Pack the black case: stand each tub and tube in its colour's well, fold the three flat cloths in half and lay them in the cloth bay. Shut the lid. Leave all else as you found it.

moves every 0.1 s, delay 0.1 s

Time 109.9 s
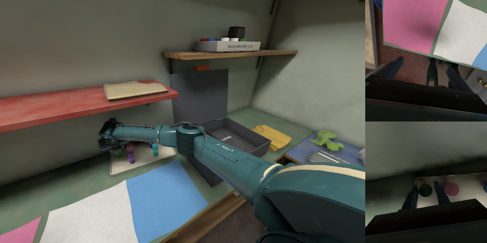C530 R419613378470582548584500554035e507562329 L402576256500600500584500554110e373535188 E467530

R500500500500500500494
hold
R500500500500500500494
hold
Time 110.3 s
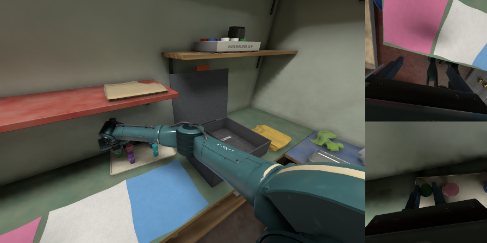C530 R419613378470582548584500554029e507562329 L402576256500600500584500554110e373535188 E467530

R500500500500500500494
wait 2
R500498500
R500496500
R501494498
R503492494
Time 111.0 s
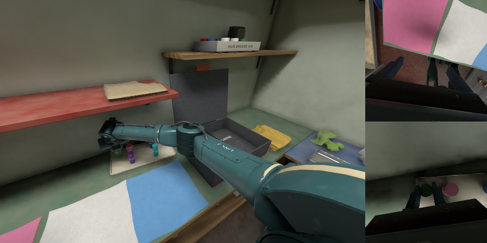C530 R419612378470582548584500554028e507561329 L402576256500600500584500554110e373535188 E467530

R505492489e511495506
R508493483e514495508
R511495476e517497509
R513497472
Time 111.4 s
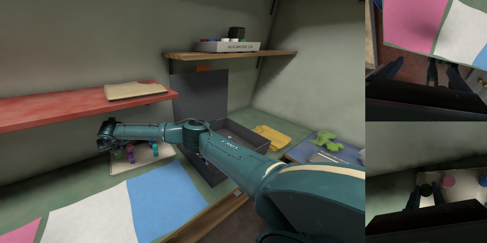C530 R422609371469582549584500554028e513560333 L402576256500600500584500554110e373535188 E467530

R514497469
R516497467
R516496467
R517495467
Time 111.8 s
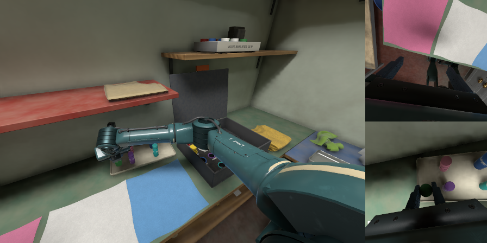C530 R429607356469582549584500554028e521560336 L402576256500600500584500554110e373535188 E467530

R520494471
R523493477
R529492486
R534490493
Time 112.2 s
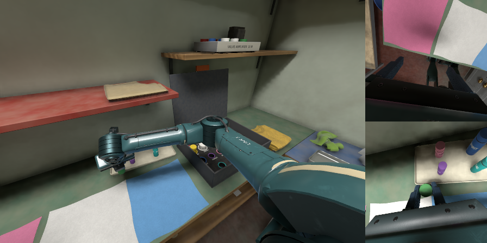C530 R439604346469582549584500554028e529560338 L402576256500600500584500554110e373535188 E467530

R539489500
R541489505
R542489507
R542489507
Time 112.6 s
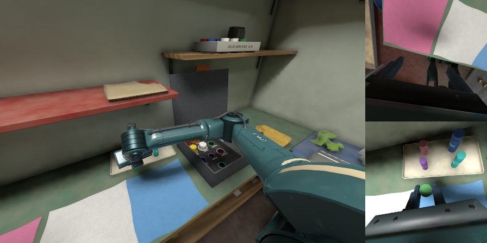C530 R457599347469582549584500554028e546558340 L402576256500600500584500554110e373535188 E467530

R542489507499500500500
R541489509
R541489512
R540490514
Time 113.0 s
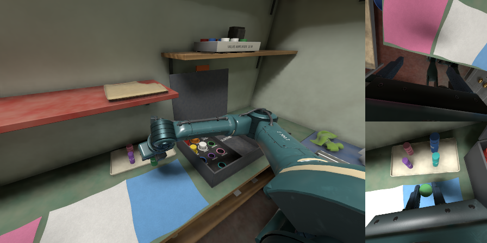C530 R475595351469582548584500554028e566554338 L402576256500600500584500554110e373535188 E467530

R539490517
R538491518
R538491519
R538492520500501500500
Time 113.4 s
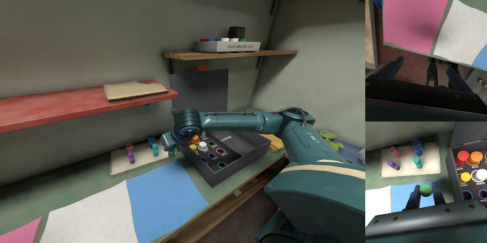C530 R492591358469582548584500554028e584551330 L402576256500600500584500554110e373535188 E467530

R538494521
R538496522500502500500
R537497522500503499500
R537499523500503499500
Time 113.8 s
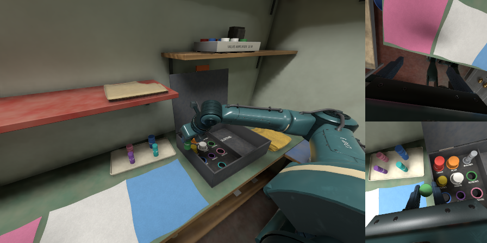C530 R509588368471582549586500552028e598548321 L402576256500600500584500554110e373535188 E467530

R537500524500503500500
R538500524501503500500
R537500524501503500500
R536502523500504500500
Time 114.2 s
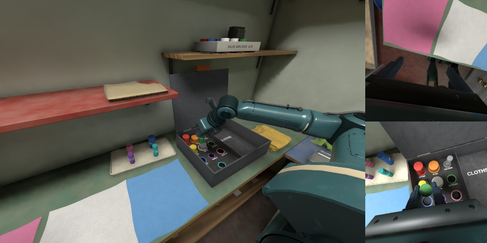C530 R526588378473582551588500548028e606546312 L402576256500600500584500554110e373535188 E467530

R532506520500504500500
R527511517500504500500
R522518512500505500500
R516523508500505500500
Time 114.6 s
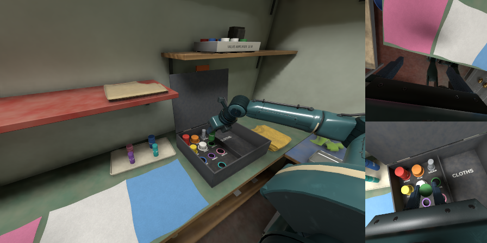C530 R538594386476582552591500542028e609546308 L402576256500600500584500554110e373535188 E467530

R511523506500505500500
R508521503500505500500
R505516502
R503510501500502500500
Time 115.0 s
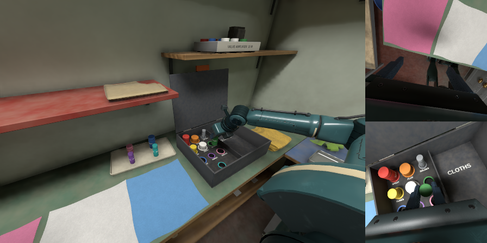C530 R542603388479582553593500536028e609546308 L402576256500600500584500554110e373535188 E467530

R501505500
hold
hold
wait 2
R500500502
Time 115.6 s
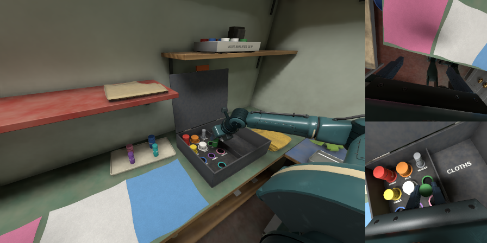C530 R542604388480582554594500535028e609546308 L402576256500600500584500554110e373535188 E467530

R499500504
R497501507
R496501510
R496502512
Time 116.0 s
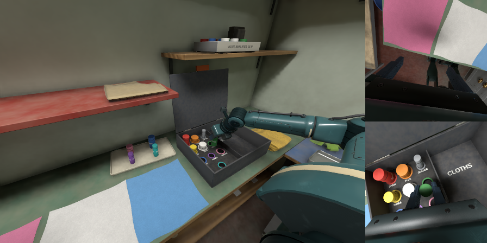C530 R541604391480582554594500535028e607547311 L402576256500600500584500554110e373535188 E467530

R496503513
R497503510
R498502507
R499501503
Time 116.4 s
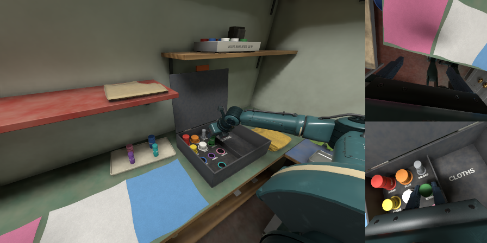C530 R540606395480582554594500535028e604549314 L402576256500600500584500554110e373535188 E467530

R499501501
hold
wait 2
R501501500
R501502500
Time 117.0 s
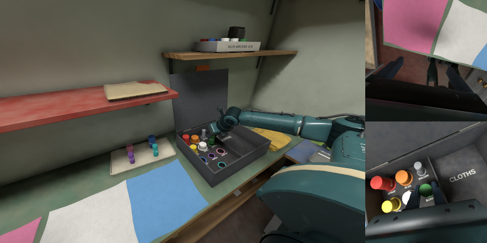C530 R540606396480582554594500535028e604549314 L402576256500600500584500554110e373535188 E467530

R500503500
R500504500
R500504500
R500503500
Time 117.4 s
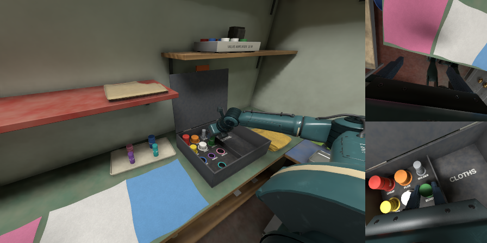C530 R540608396480582554594500535028e604549314 L402576256500600500584500554110e373535188 E467530

hold
hold
hold
R500501500
R500502500
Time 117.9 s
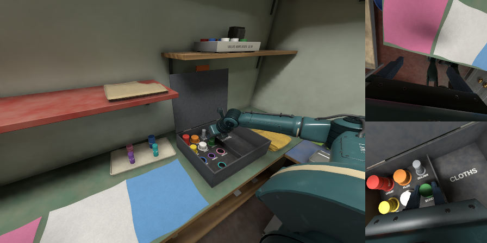C530 R540608396480582554594500535028e604549314 L402576256500600500584500554110e373535188 E467530

R500504500
R500506499
R500507499
R499506500
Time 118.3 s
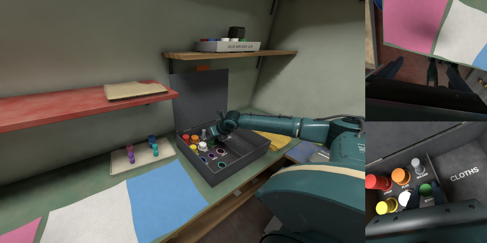C530 R540611395480582554594500535028e604550315 L402576256500600500584500554110e373535188 E467530

R500505500
R500504500
hold
hold
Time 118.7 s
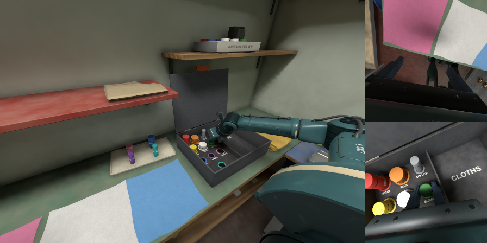C530 R540613396480582554594500535028e603550315 L402576256500600500584500554110e373535188 E467530

hold
R500500500500500500510
R500500500500500500506
hold
hold
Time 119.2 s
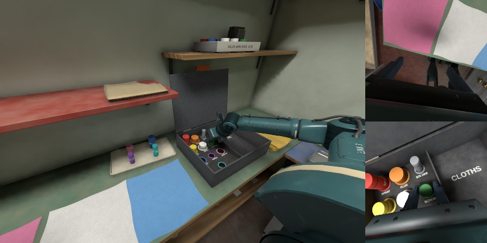C530 R540613396480582554594500535034e603550315 L402576256500600500584500554110e373535188 E467530

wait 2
R500497498
R501494497
R502489496
R502486494
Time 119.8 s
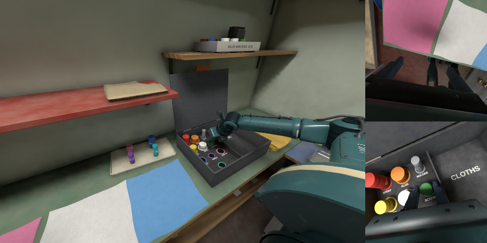C530 R540610394480582554594500535034e604549314 L402576256500600500584500554110e373535188 E467530

R498483489
R492482485500499500500
R484484482500498500500
R477486479500497500500
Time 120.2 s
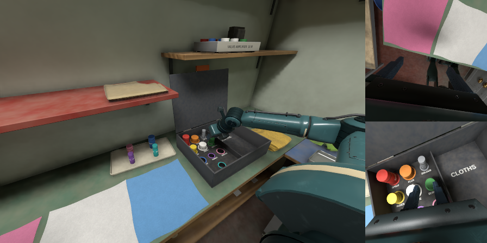C530 R537603388479582553593500536034e606547312 L402576256500600500584500554110e373535188 E467530

R471488475500497500500
R467490474500497500500
R464492476500497500500e488501515
R462495479500498500503e482501520
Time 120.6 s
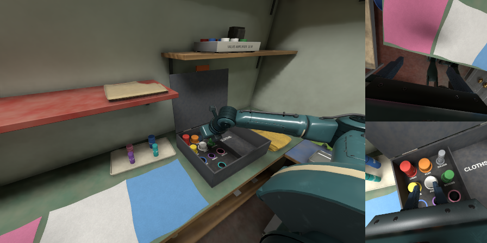C530 R523598377477582553591500540034e603549315 L402576256500600500584500554110e373535188 E467530

R460497482
R460499484
R459501486
R458502487
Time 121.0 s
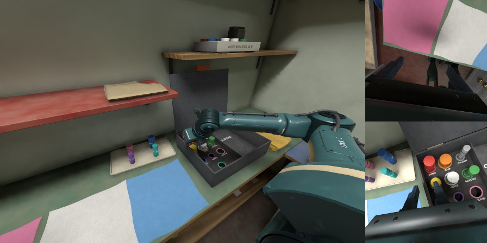C530 R505597370476582553591500541037e591551326 L402576256500600500584500554110e373535188 E467530

R457503489
R457503490500499500503
R457504491
R457505492500500500500
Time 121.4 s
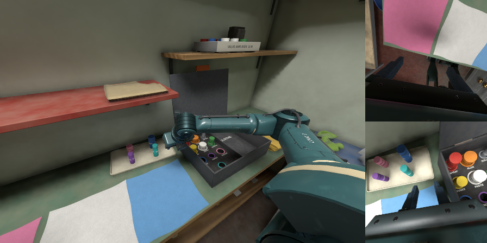C530 R485599366476582552591500542040e574554335 L402576256500600500584500554110e373535188 E467530

R457506492
R457506492
R457505493e456502507
R457505493
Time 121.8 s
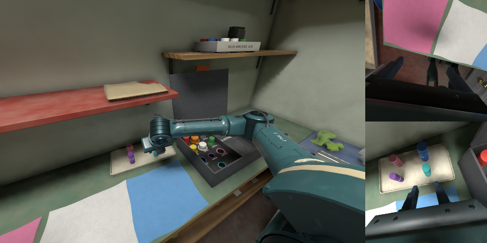C530 R466602363477582552591500541040e554557340 L402576256500600500584500554110e373535188 E467530

R458505493
R461506495
R465506499
R471506502
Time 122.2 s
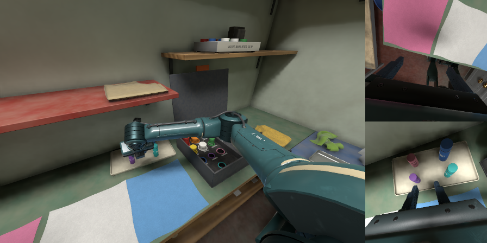C530 R449604361477582552591500541040e537559340 L402576256500600500584500554110e373535188 E467530

R479506505
R485505507
R491504506
R494503503
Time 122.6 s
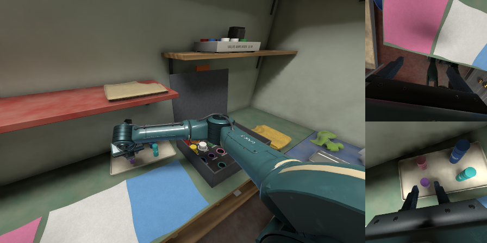C530 R442606363476582552591500541040e530560338 L402576256500600500584500554110e373535188 E467530

hold
hold
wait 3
R499501502
R499504503
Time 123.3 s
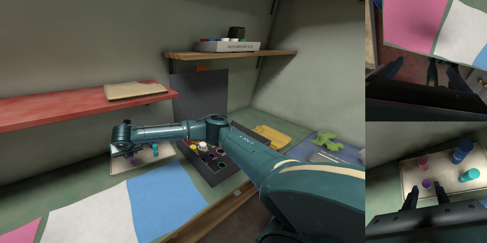C530 R441607364476582552591500541040e529560338 L402576256500600500584500554110e373535188 E467530

R498508504
R497511506
R497512507
R497512507
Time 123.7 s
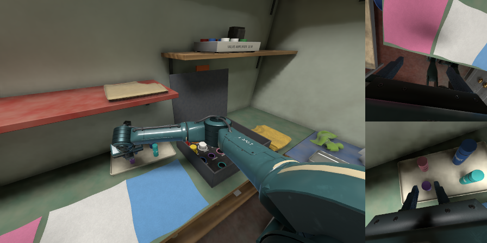C530 R440611366476582552591500541040e528562338 L402576256500600500584500554110e373535188 E467530

R498508505
R499505503
hold
hold
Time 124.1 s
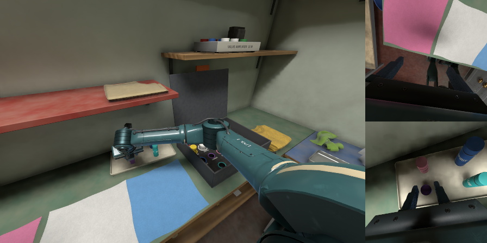C530 R439614368476582552591500541040e527563337 L402576256500600500584500554110e373535188 E467530

R499500500
hold
R500500500500500500494
hold
R500500500500500500494
